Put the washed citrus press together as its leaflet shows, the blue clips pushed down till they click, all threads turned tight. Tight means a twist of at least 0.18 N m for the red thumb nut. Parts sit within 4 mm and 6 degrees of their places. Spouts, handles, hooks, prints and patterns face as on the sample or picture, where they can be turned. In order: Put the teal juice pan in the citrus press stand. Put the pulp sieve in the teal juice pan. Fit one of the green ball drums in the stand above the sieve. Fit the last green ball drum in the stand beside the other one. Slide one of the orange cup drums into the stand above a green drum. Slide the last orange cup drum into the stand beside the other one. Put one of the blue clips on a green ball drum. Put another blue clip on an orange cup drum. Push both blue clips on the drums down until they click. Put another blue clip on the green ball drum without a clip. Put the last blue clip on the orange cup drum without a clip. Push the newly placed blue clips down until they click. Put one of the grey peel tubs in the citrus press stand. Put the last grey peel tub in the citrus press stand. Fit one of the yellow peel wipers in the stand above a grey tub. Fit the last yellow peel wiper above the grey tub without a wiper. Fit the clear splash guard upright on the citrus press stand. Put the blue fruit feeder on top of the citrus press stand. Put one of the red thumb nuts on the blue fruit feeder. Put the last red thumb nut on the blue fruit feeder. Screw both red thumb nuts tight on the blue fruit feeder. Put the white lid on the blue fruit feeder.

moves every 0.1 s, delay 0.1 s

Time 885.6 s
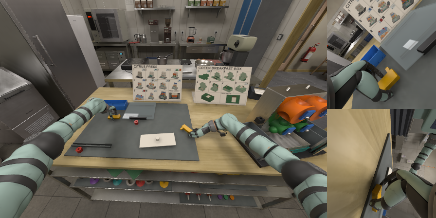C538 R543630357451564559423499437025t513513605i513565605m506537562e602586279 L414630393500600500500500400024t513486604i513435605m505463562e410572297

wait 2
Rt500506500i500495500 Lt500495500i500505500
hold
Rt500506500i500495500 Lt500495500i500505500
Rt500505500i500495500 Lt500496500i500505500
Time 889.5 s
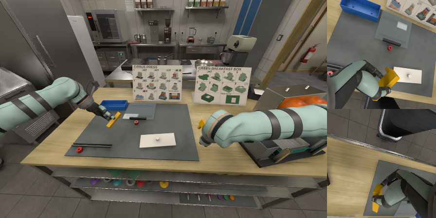C538 R548588323545538581458589482012t513523604i513557605m506538552e607537285 L443587343586542470528413459011t512478604i513444605m506463553e381552277

R502488484504506486500 L513489476488489488500t505469486m500499499
R502488483504505487500 L513489476489489489500
R502489483504505487500 L513489476489489489500
R502489484504506486500 L513489476489490489500
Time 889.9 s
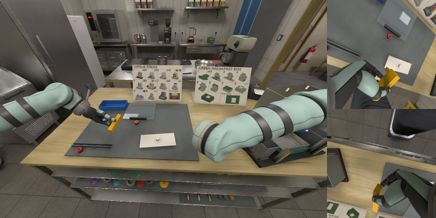C538 R549583316557522579476597491012t513523604i513557605m506538552e595526290 L449582333595522479518404479012t513478604i513444605m506462552e376549269

R502489485505506486500 L513489476489490489500
R502490487504505489500 L511491479490491490500
R502492489502503492500 L509493484492493492500
R502495493501502495500 L507495490496496495500
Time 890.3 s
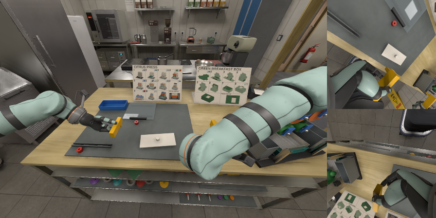C538 R550578310566503575497600499012t513523604i513557605m506538552e578513292 L454578322600503493503400498012t514478604i513444605m506462552e372546260

L504497496498498498500
hold
L501498499
hold
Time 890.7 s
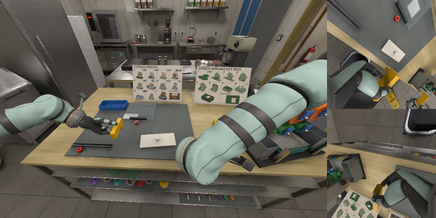C538 R550577309567500574500600499012t513523604i513557605m506538552e576512292 L455577321600500496500400501012t514478604i513444605m506462552e372546260

hold
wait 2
L501499499
R502500499 L502499500
hold
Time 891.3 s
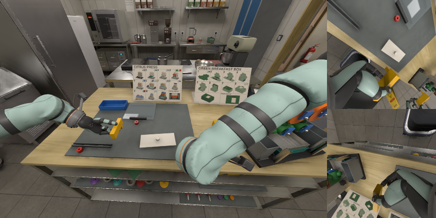C538 R550577309567500574500600499012t513523604i513557605m506538552e576512292 L455577321600500496500400501012t514478604i513444605m506462552e372546260

hold
L501498499501500500500
hold
hold
B499495501
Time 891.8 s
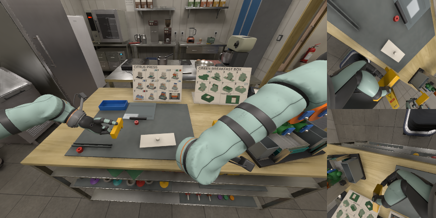C538 R550577309567500574500600499012t513523604i513557605m506538552e577512292 L456577321600500496500400500012t514478604i513444605m506462552e372546260

B498486502
B496475504
B494465506
B492457507
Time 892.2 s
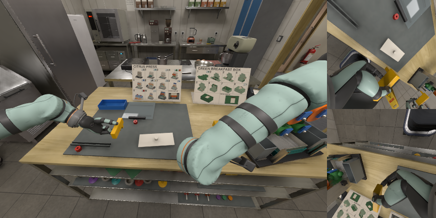C538 R552577309567500574501600499012t513523604i513557605m506538552e580512291 L457577321600499496499400500012t514478604i513444605m506462552e374546260

B491450508
B491444509
B490439510
B489436511
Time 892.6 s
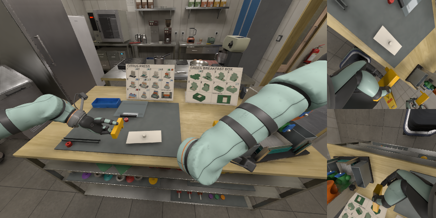C538 R551577309567500574500600499012t513523604i513557605m506538552e581512292 L456577321600500496500400500012t514478604i513444605m506462552e376546259

B489434511
B490434511
B490436511
B490440510
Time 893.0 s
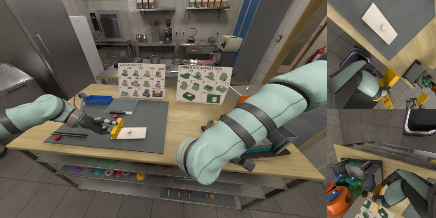C538 R551577309567500574500600499012t513523604i513557605m506538552e577512292 L456577321600500496500400500012t514478604i513444605m506462552e372546260

B490445509
B492451508
L498499498 B493458507
B494467505
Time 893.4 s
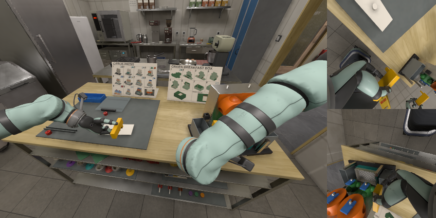C538 R550577309567501574500600499012t513523604i513557605m506538552e575512293 L455577322600500496500400500012t514478604i513444605m506462552e371546260

Lt503469487 B496477504
B498487502
B499494501
B499493501
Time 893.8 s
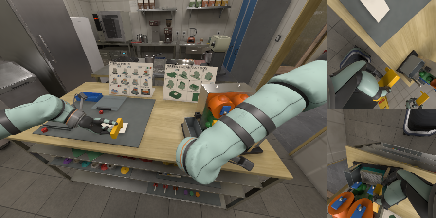C538 R550577309567501574500600499012t513523604i513557605m506538552e575512293 L455577321600500496500400500012t513478604i513444605m506462552e370546260

B498484503
B496473505
B495463506
B494454507
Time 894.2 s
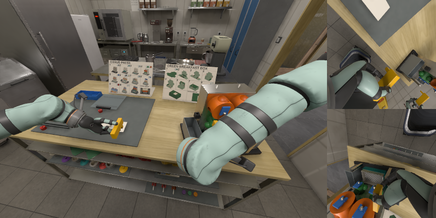C538 R552577309567500574501600499012t513523604i513557605m506538552e580512291 L457577321600499496499400500012t513478604i513444605m506462552e375546259

B493447509
B492442510
B491438510
B491435510
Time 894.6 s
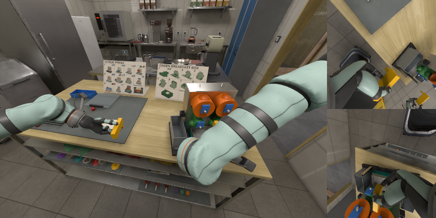C538 R551577309567501574500600499012t513523604i513557605m506538552e577512292 L456577321600500496500400500012t513478604i513444605m506462552e372546260

B491434511
B491435511
B491437510
Rt505532486 B492440510
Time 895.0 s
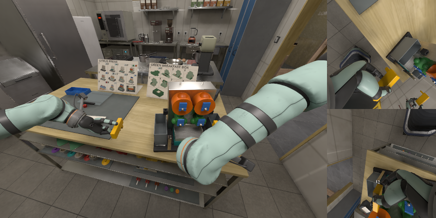C538 R551577309567500574500600499012t513523604i513557605m506538552e576512292 L456577321600500496500400500012t513478604i513444605m506462552e372546260

B493445509
B493452508
B494461506
B496469505
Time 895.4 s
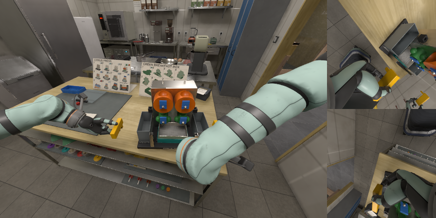C538 R550577309567501574500600499012t514523604i513557605m506538552e575512292 L455577321600500496500400500012t513478604i513444605m506462552e371546260

B497479504
B498489502
hold
hold
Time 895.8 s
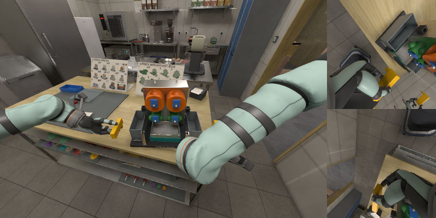C538 R550577309567501574500600499012t514523604i513557605m506538552e575512292 L455577321600500496500400500012t513478604i513444605m506462552e370546260

hold
hold
hold
hold
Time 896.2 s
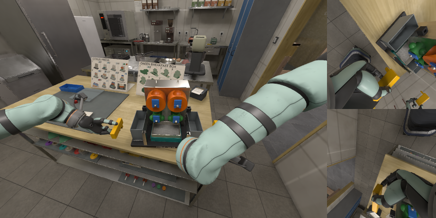C538 R551577309567500574500600499012t514523604i513557605m506538552e577512292 L456577321600500496500400500012t513478604i513444605m506462552e372546260

hold
hold
hold
hold
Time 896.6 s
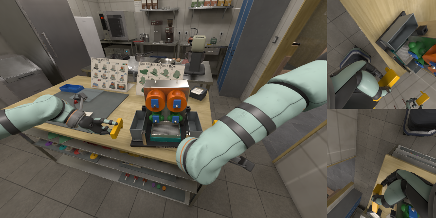C538 R550577309567500574500600499012t514523604i513557605m506538552e576512292 L456577321600500496500400500012t513478604i513444605m506462552e372546260

R497498509t502532486 L505498509t502469486
R492498521500500501500 L510498521
R486498534 L514499534501501500500
R482498543499500501500 L517499544
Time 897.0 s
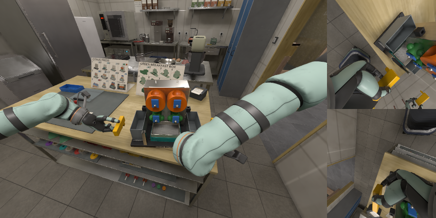C538 R548577316567501574499600499012t513523604i513557605m506538552e577515294 L458577328600500495500400500012t512478604i513444605m506462552e376551269

R482500545e499526512 L517500546
R485501544500499501500 L515502544501499501500
R489504541 L513504541
R493507539 L511507539e533517531
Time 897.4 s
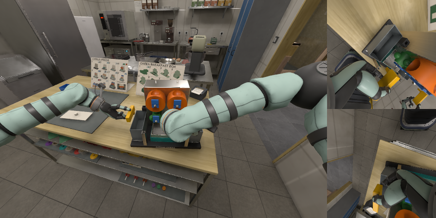C538 R541578333568503573498600498012t513523604i513557605m506538552e575523297 L464578345600500494500400499012t512478604i513444605m506462552e385555281

R494509539 L510508538501499500500e536519530
R495509539 L510508538e540517528
R496508532 L508507532e538513524
R497506523 L506505523e532508517
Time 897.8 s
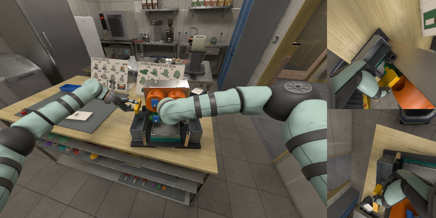C538 R538582351568503573498600498012t513523604i513557605m506538552e572536301 L468582363600500494500400499012t512478604i513444605m506462552e400562294

R499502511 L504502511
hold
hold
hold
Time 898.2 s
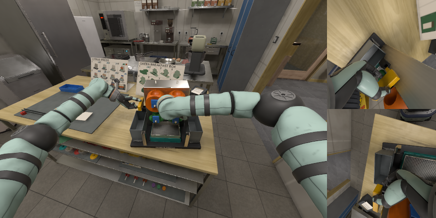C538 R537584358567503574498600498012t513523604i513557605m506538552e571540302 L470584370600500495500400499012t512478604i513444605m506462552e408564298

hold
hold
hold
Lt505469486
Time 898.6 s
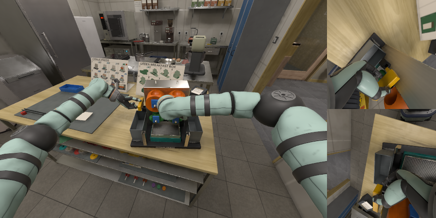C538 R537584358567503574498600498012t513523604i513557605m506538552e571540302 L470584370600500495500400499012t512478604i513444605m506462552e408565298

hold
hold
hold
R499502501 L503502500499500500500
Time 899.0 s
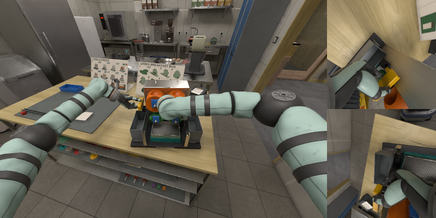C538 R537584358567503574498600498012t513523604i513557605m506538552e571540302 L470584370600500495500400498012t513478604i513444605m506462552e408565298

R497506502501501500500 L505506500497500501500
R497509501t505531486 L505507500497500501500e512507505
R499509500 L503507500498499501500e510509503
R500508499 L502508499
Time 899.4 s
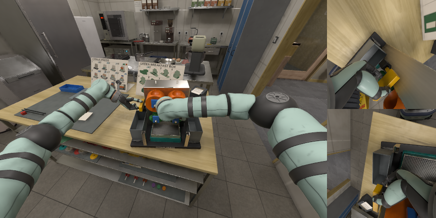C538 R536586359568502574498600499012t513523604i513557605m506538552e569542302 L471587370600501495501400502012t513478604i513444605m506462552e411566299

R500507498 L501508498
R501508498 L501507498
R501507498 L501506498
R501503499 L501503498
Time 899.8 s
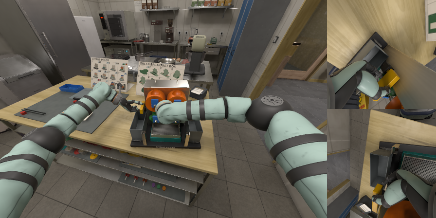C538 R535591359568502574498600499012t514523604i513557605m506538552e568545303 L471591370600501496501400503012t513478604i513444605m506462552e412568299

R501500499
hold
hold
hold
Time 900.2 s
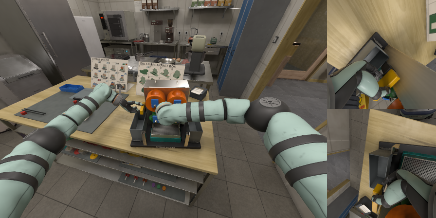C538 R535592359568502574498600499012t514523604i513557605m506538552e568546303 L471592371600501496501400503012t513478604i513444605m506462552e412569299

Rt501517495i502483495 Lt502483495i502517495
Rt499500500i500499500 Lt500499500i500500501
Rt500499500i500501500 Lt500501500i500499500
Rt500499500i500501500 Lt500501500i500499500
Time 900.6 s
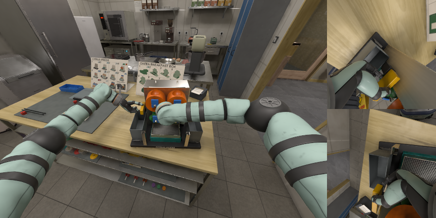C538 R535592359568502574498600499014t514521605i513558605m506538552e568546303 L471592370600501496501400503014t512480604i513443606m506462552e412569299

Rt500499500i500501500 Lt500501499i500498499
Rt500498500i500502500 Lt500502500i500498500
Rt500491500i501508500m500499504 Lt501507500i500492500m500501504
Rt499493500i500507500m500499505 Lt501505500i500494500m500502506
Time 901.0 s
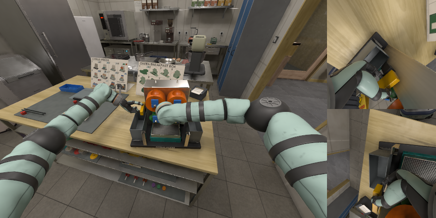C538 R535592359568502574498600499018t514519605i513561606m506538552e568546303 L471592370600501496501400503018t512482604i513440605m506462552e412569299

Rt499496500m500500505 Lm500502506
Ri500500499m499500505 Lm500500505
R497498494i500498500m499500505 L495498498m500499504
R490498486m500499504 L486498499
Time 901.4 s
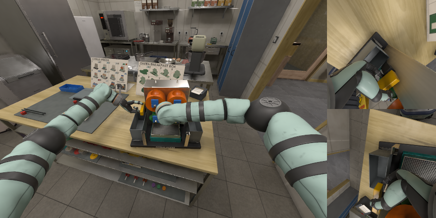C538 R535592358568502574498600499025t513514605i513565605m505537560e568546303 L470592370600501496501400503024t513486604i513435605m506464560e411569298

R488497480500502503500 L481498496502503501500m500500502e500502498
R491496478500506508500 L481497490506506502500e495504497
R498495479500509512500 L487496485509509503500
R505495481500510514500 L495496481511511504500
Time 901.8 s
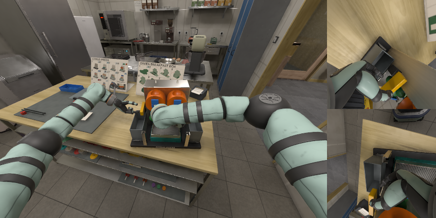C538 R531591351571507570490600499024t513514605i513565605m505536562e566543302 L463592368599503490503400497024t513486604i513435605m506464562e409570297

R510495484499511515500 L500495480512512504500
R511494485499512515500 L501495480512513505500
R510494485500512515500 L500495480513513505500
R509495485500512515500 L500496480513512504500
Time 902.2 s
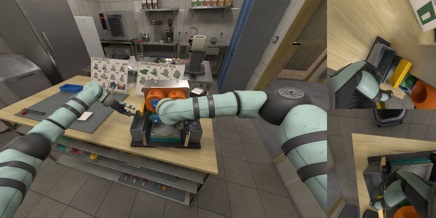C538 R535590343578525557468595503024t513514605i513564606m506536562e573538301 L462591359595514473508403477024t513486604i513435605m506464562e403571293

R509495484500512515500 L500495480512512504500
R510495484499511515500 L501495480512513504500
R510495485499511515500 L501495480512513504500
R511494485500512516500 L501496480512512505500
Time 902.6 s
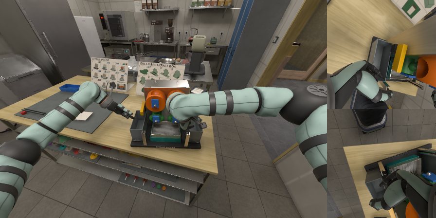C538 R539589336579545542446584511024t513514605i513564605m506536562e585535298 L461590349587528458507411455024t513486604i513435605m506464562e396571289

R511494484500512515500 L501495480512512504500
R510495484500512515500e525503489 L501495479512513504500
R510495485500512515500 L500495479512513504500
R511495485499511515500 L500495480512512505500
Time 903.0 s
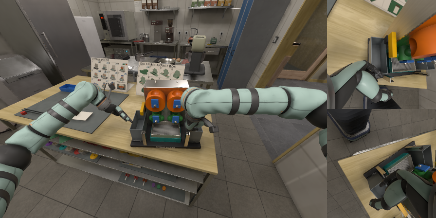C538 R542588330573561530432571521024t513514605i513564605m506536562e593535294 L461589342577540451503420440024t513486604i513435605m506464562e393572286

R511495484499511515500 L501495480512512505500e495504494
R511495484500511515500 L501495479512513504500e494502494
R511496485500511515500 L501496479512513504500e492498493
R510495485499512515500 L500495479512513504500
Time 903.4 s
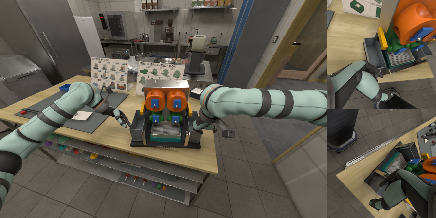C538 R546586322561577518422554533024t513514605i513564606m506536562e605535286 L460588333564555446496433426024t513486604i513435605m506464562e389572282

R509495486499510513500 L500495479512512504500
R507497489500507510500 L501495479512512504500
R505498493500505506500 L501496479511512505500
L500496479511513505500
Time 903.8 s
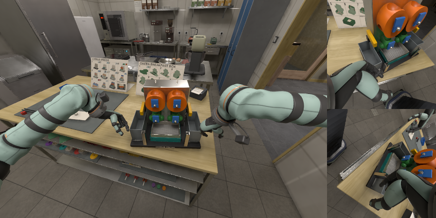C538 R549586317548587510419539544024t513514605i513564605m506536562e615536277 L460587323548571448484449416024t513486604i513435605m506464562e384571278

L500496479512513504500
L500496479512512504500e496504493
L500496481510510504500e497504494
L500496485507508503500
